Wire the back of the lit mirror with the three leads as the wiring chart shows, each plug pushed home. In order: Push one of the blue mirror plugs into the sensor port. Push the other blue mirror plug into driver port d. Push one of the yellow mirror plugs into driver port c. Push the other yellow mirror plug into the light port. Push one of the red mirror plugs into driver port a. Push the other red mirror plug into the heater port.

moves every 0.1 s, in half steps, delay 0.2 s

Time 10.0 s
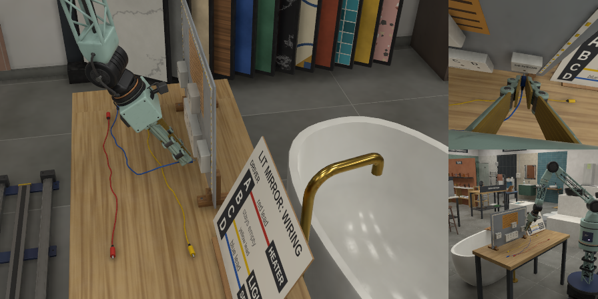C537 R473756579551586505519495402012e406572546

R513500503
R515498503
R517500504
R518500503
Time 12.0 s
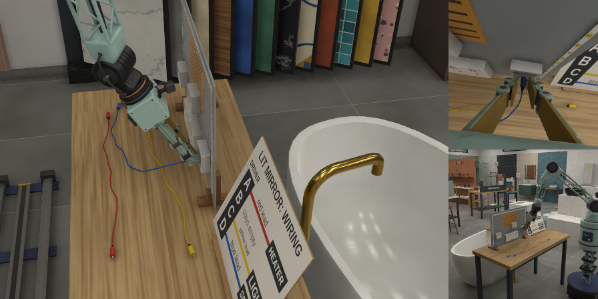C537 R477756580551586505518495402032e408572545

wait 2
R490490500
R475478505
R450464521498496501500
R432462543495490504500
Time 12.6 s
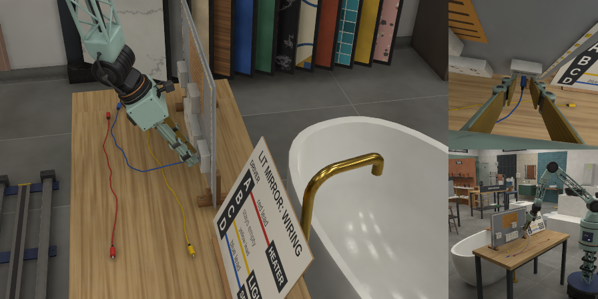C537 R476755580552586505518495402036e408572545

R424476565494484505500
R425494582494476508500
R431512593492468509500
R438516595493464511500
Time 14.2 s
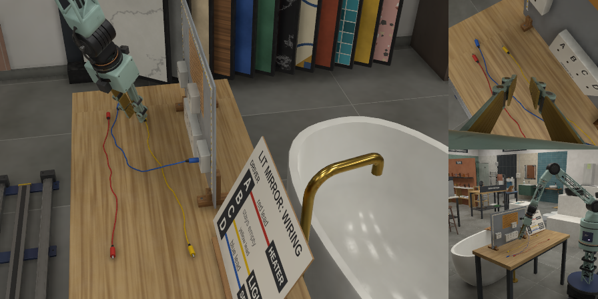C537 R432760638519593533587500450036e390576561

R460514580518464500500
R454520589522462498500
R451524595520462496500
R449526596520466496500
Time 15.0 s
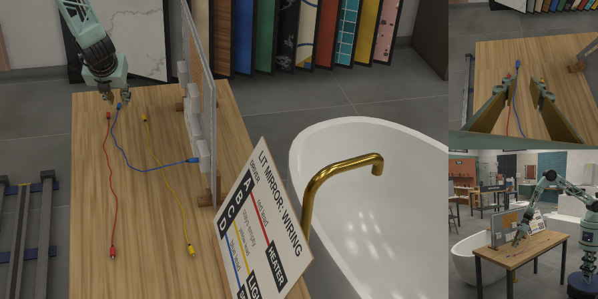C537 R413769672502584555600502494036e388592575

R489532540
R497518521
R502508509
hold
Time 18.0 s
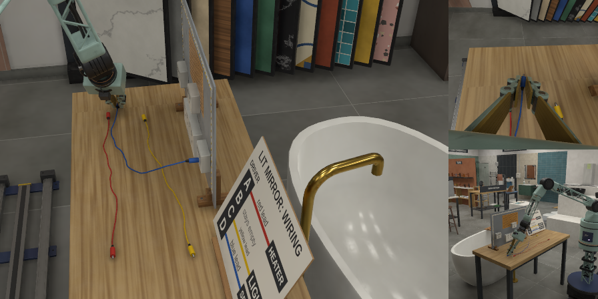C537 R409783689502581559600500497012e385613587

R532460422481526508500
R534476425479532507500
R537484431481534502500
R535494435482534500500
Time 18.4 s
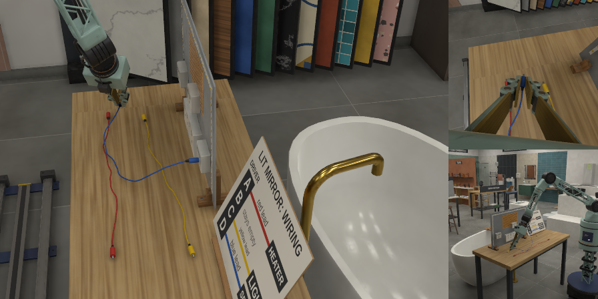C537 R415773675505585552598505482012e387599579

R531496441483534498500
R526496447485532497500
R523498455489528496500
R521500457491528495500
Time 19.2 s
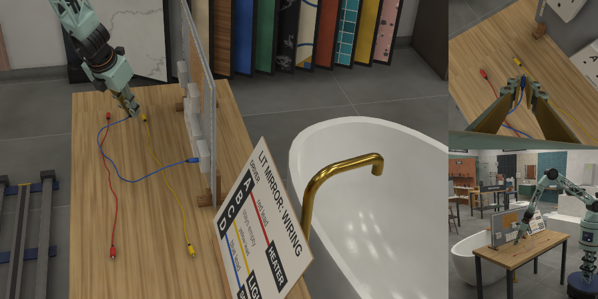C537 R427770653523592532581499442012e384589574

R537494438501540486500
R537496441501538486500
R536496437503538487500
R538494435504538486500
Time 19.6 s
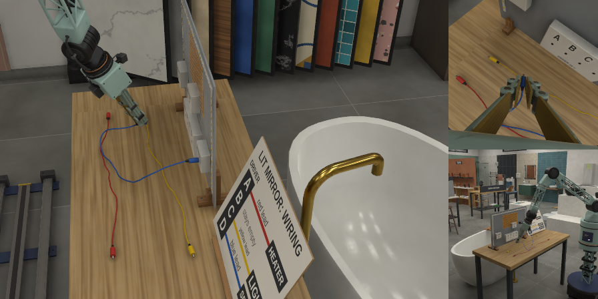C537 R435768641538589524562495422012e382587573

R541492433507538486500
R547492431508536488500
R557492427508534488500
R567492424508532491500
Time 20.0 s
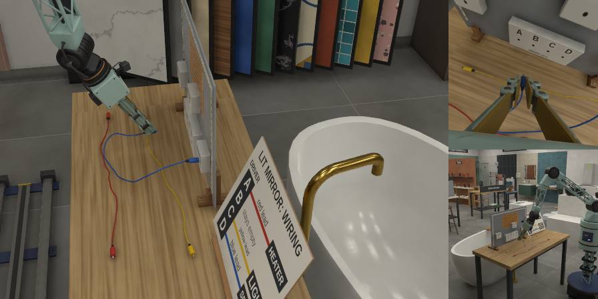C537 R443767627550585517539496408012e382586572

R574494439505524493500
R575496459502514496500
R560498482500508497500
R539498494
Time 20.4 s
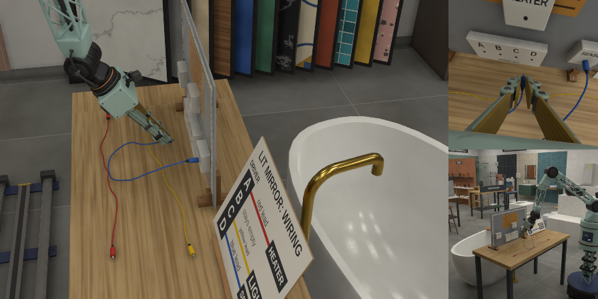C537 R457765614557582512521500402012e389585569

R517498502502500496500
hold
hold
hold
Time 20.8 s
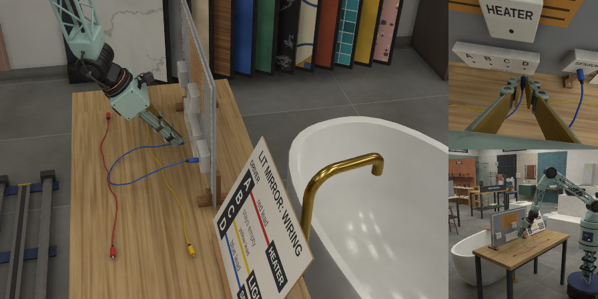C537 R464765612558581511519500402012e395586566

R510500502
R519500505
R521500503
R517500502
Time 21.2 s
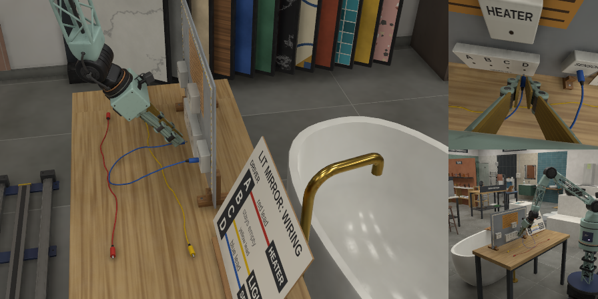C537 R465765613558580511519500402012e395586567

R513500503
R513500503
R514500504
R517500504
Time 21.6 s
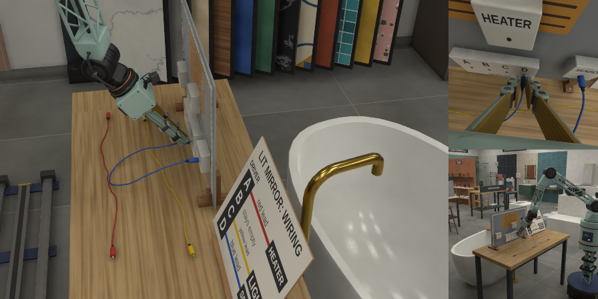C537 R469765613558581511519500402012e397587566

R518500506
R519500505
hold
R510500502
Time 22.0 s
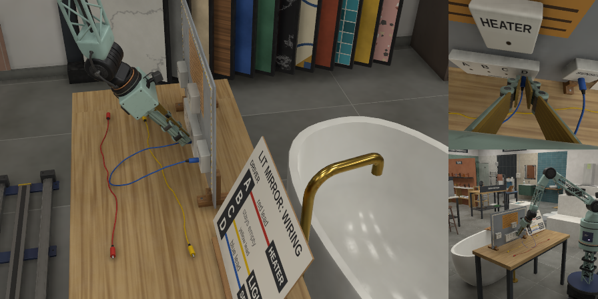C537 R470765613557581511519500402012e398587565

R504500502
R497500500
hold
hold
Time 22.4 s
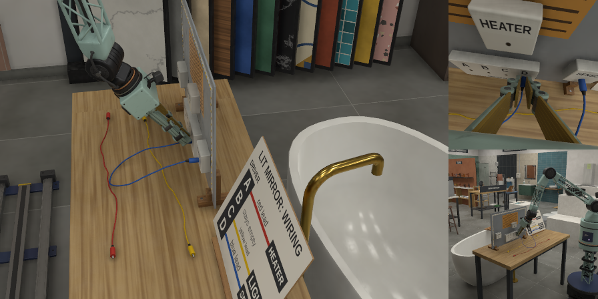C537 R470765614558581511519500402012e399587565

R499500498
hold
hold
R500500500
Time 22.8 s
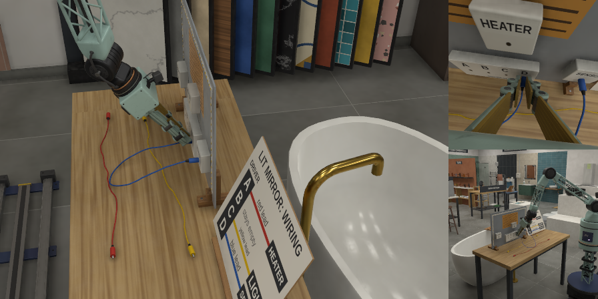C537 R470765613558581511519500402012e398587565

R503500500497502503523
hold
hold
hold
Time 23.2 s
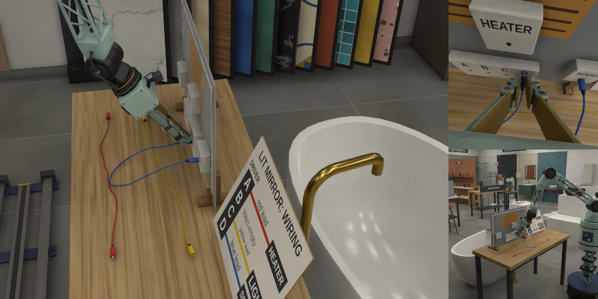C537 R470765614558581510518499402013e398587566

hold
hold
hold
hold
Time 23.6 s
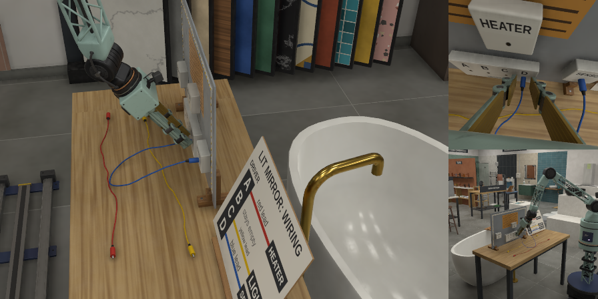C537 R471765613558581511519500402036e398588566

R492490496
R480476491
R463454476500506500500
R454442460500514500500
R459442441498524501500
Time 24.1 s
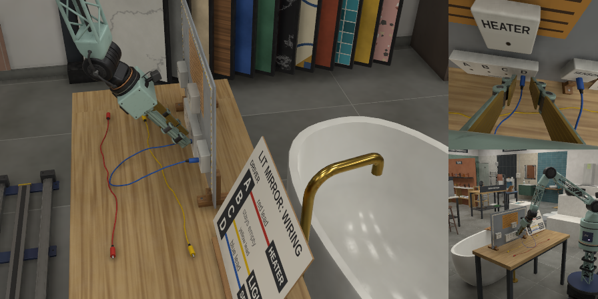C537 R469763613558581511519500402036e397585565

R472452428498534501500
R485466425498538501500
R492474427498540501500
R499484426498540501500
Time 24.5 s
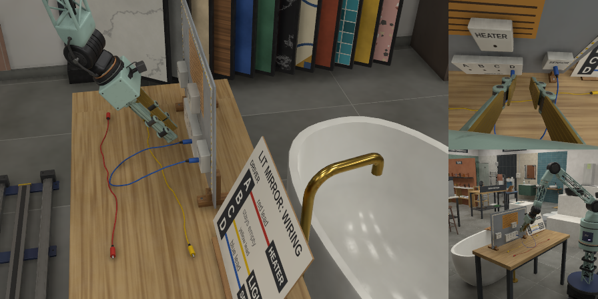C537 R461751602559580504504502400036e389574559

R501490429498540501500
R505494431497540500500
R509498433496540501500
R511506434496540501500
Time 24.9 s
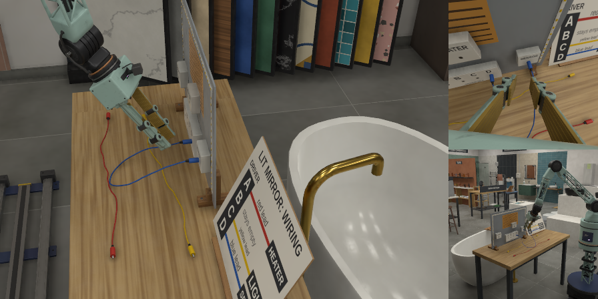C537 R459747587558581490477504403036e388569555

R512512436496540501500
R514518439497540503500
R519522441497540503500
R521526441497538503500
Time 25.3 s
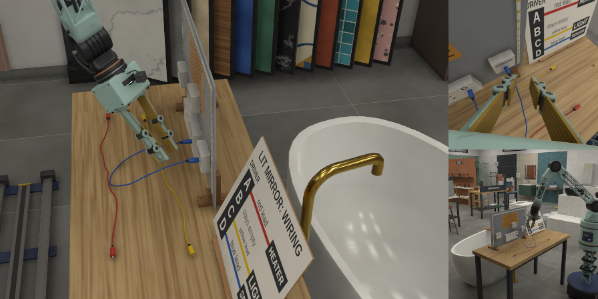C537 R461747573552581474452503412036e392571554

R520530445498538501500
R522532445498538501500
R524536447498538501500
R524540447498536501500
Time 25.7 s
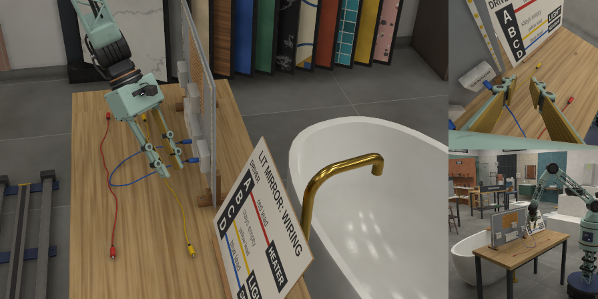C537 R465752561541582460429501429036e402576554

R525542443500536500500
R530552439501536502500
R530560436501534502500
R529562440500524500500
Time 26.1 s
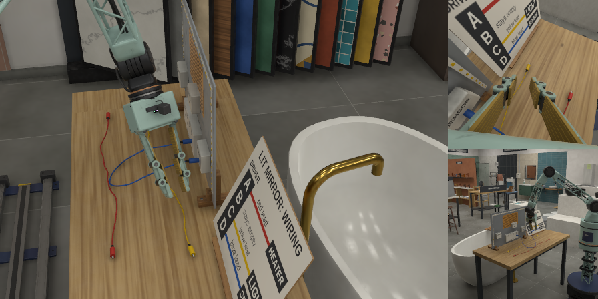C537 R470761549528582450413500451036e414585552

R522556448500512500500
R516542463502504499500
R509526480
R502512493
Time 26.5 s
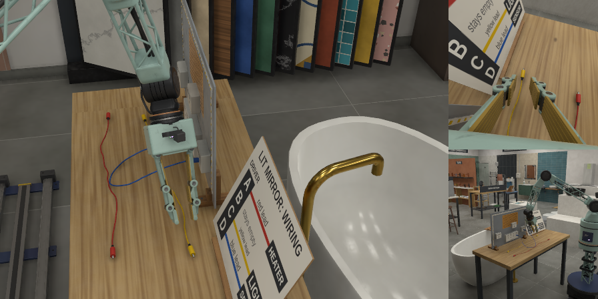C537 R476773537517582446405499468036e428596549

hold
hold
hold
R502510493
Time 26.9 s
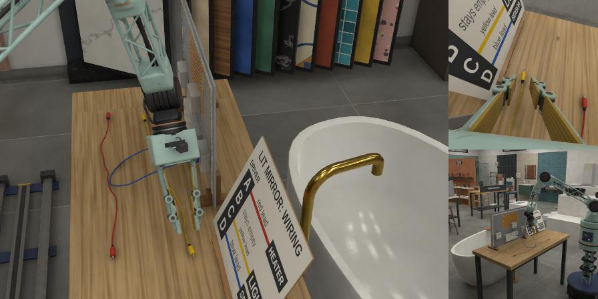C537 R477777534518582446405500469036e430598548

R506520485500502500500
R508528481500504500500
R509528480
R508530481
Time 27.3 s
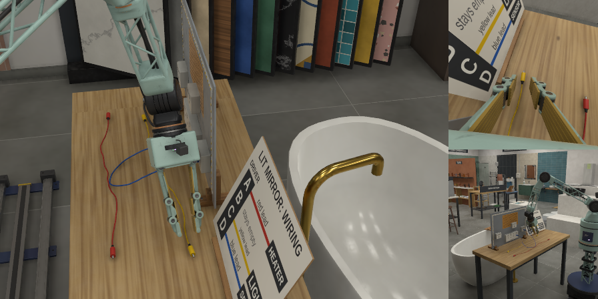C537 R478779533518582446405500469036e432599548

R506528482500500500500
R503522485
R502514490
hold
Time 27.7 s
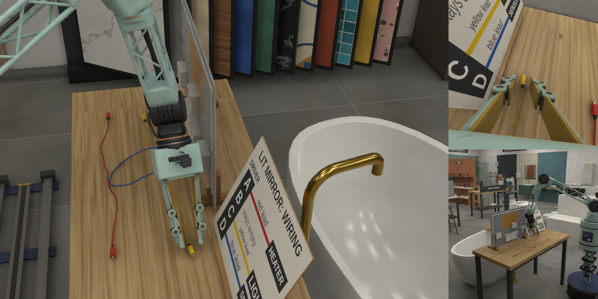C537 R479785528516582446404500470036e436604547

R502502499
hold
R500500500500500500464
hold
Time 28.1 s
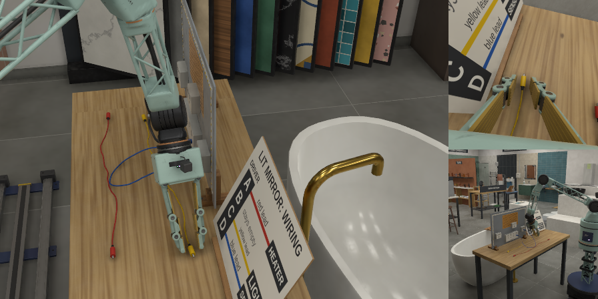C537 R480787527517582446405500470036e437606547

hold
hold
hold
hold
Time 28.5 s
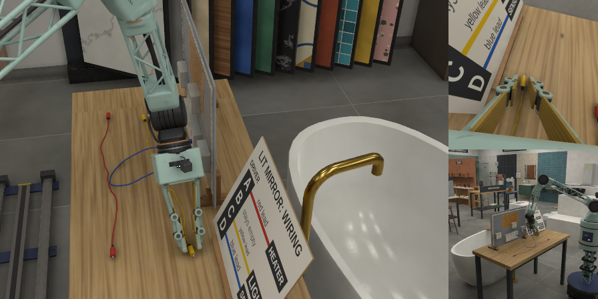C537 R480787527517582446405500470018e437606547

hold
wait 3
R494486505
R486470511
R465446521502498499500
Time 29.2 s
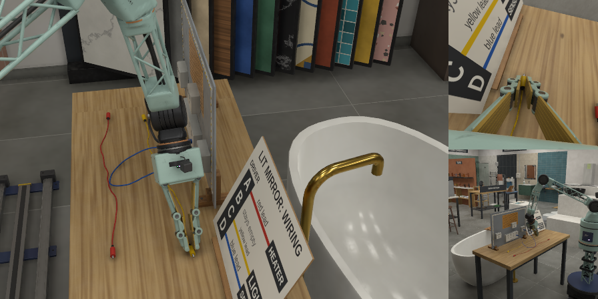C537 R479787527517582446404500470012e437606547

R446432529500494500500
R424428534497486503500
R413436536495480504500
R407448538494474505500
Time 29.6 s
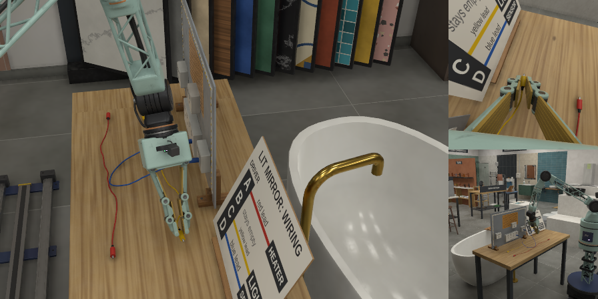C537 R471775532520583448406502466012e429596548

R403454543494470505500
R405462552495466504500
R409468559497464505500
R419474569498464504500
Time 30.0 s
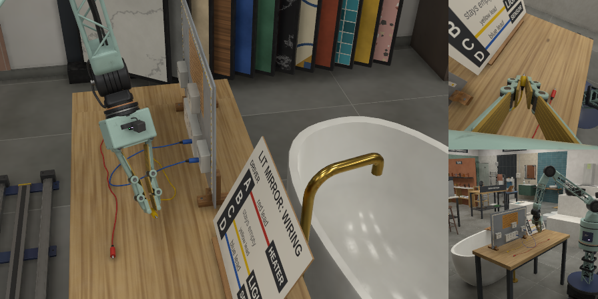C537 R451764541530582451415499447012e409583554

R429478574498462504500
R437482581501462504500
R445484584503460503500
R456488591504460502500
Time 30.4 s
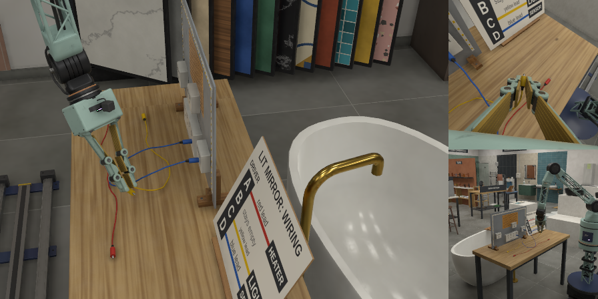C537 R435758556542581460433497425012e388576562

R462488596506460501500
R472492598506460501500
R480496602506460501500
R497502606506460501500
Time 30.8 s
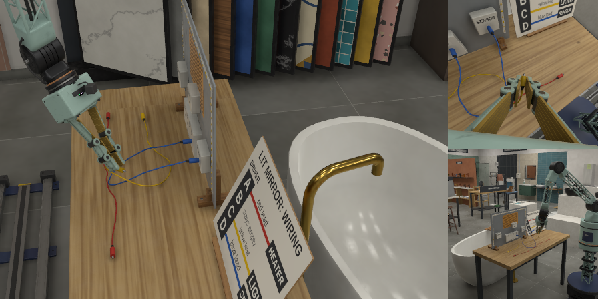C537 R426756575551582474457498410012e373573566

R511506608504458502500
R531512607504458502500
R550516601506460501500
R569520593504462499500
